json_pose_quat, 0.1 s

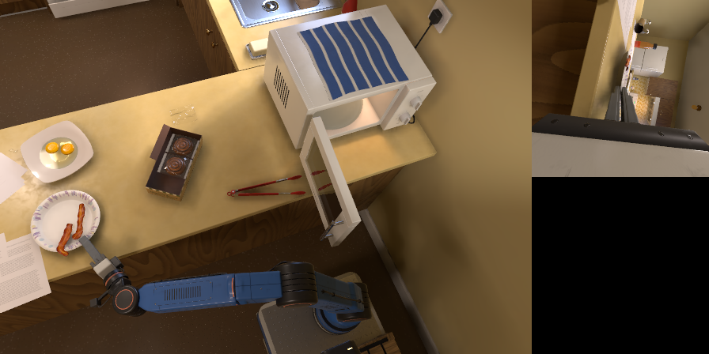R 741 790 25, 90 39 -19, 17 7 98, 4. Camera 225 477 1367, 37 -22 -90, -35 -93 9
{"arm": {"position": [0.741, 0.790, 0.025], "rotation": [0.350, 0.426, 0.643, 0.532], "gripper": 0.004}}

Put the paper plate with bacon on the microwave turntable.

{"arm": {"position": [0.742, 0.785, 0.042], "rotation": [0.346, 0.410, 0.646, 0.543], "gripper": 0.005}}
